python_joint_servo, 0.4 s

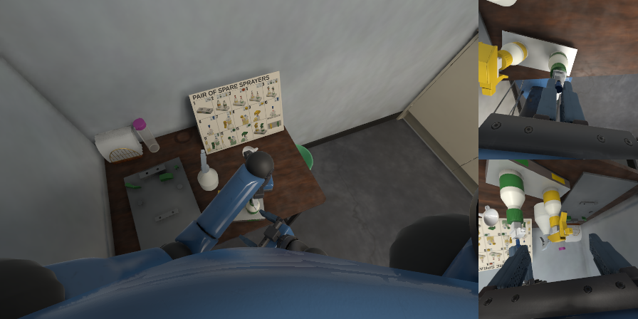R joints -24 -50 124 42 -26 -51, 249 -69 236, 59 58 -56, -70 71 0, 94. L joints -47 10 95 0 -105 -132, 364 -88 221, 0 0 -100, 2 -100 0, 12. Torso joints 843. Base. Camera 94 -6 990, 47 -5 -88, -10 -100 0
right.servo_j([-0.415, -0.870, 2.161, 0.738, -0.455, -0.894])
right.gripper.move(0.094)
left.servo_j([-0.819, 0.175, 1.661, 0.001, -1.833, -2.301])
left.gripper.move(0.012)
torso.move(0.843)
base.move(0.000, 0.000, 0.000)

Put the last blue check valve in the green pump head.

right.servo_j([-0.416, -0.870, 2.161, 0.737, -0.454, -0.892])
left.servo_j([-0.819, 0.171, 1.646, 0.000, -1.814, -2.301])
left.gripper.move(0.009)
